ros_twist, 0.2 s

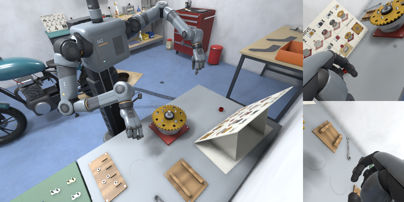R 514 -260 118, 2 -30 -95, 94 -32 12, 10, tips 17 28 108, 26 65 109, 6 44 75, -13 40 66. L 517 347 184, 0 0 -100, -76 65 0, 36, tips 17 -10 124, 27 -82 125, 6 -44 75, -13 -40 67. Base. Camera 851 -486 668, -51 56 -66, 77 63 -6

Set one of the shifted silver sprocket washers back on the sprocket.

right_twist: {linear: {x: 0.066, y: 0.198, z: 0.060}, angular: {x: 0.43, y: -0.03, z: -0.21}}
right_gripper: {position: 0.010}
right_thumb: {thumb_x: 0.000, thumb_y: 0.000, thumb_z: 0.000}
right_index: {index_x: 0.000, index_y: 0.000, index_z: 0.000}
right_middle: {middle_x: 0.000, middle_y: 0.000, middle_z: 0.000}
right_ring: {ring_x: 0.000, ring_y: 0.000, ring_z: 0.000}
left_twist: {linear: {x: 0.000, y: 0.000, z: 0.000}, angular: {x: 0.00, y: 0.00, z: 0.00}}
left_gripper: {position: 0.036}
left_thumb: {thumb_x: 0.000, thumb_y: 0.000, thumb_z: 0.000}
left_index: {index_x: 0.000, index_y: 0.000, index_z: 0.000}
left_middle: {middle_x: 0.000, middle_y: 0.000, middle_z: 0.000}
left_ring: {ring_x: 0.000, ring_y: 0.000, ring_z: 0.000}
cmd_vel: {linear: {x: 0.000, y: 0.000}, angular: {z: 0.00}}
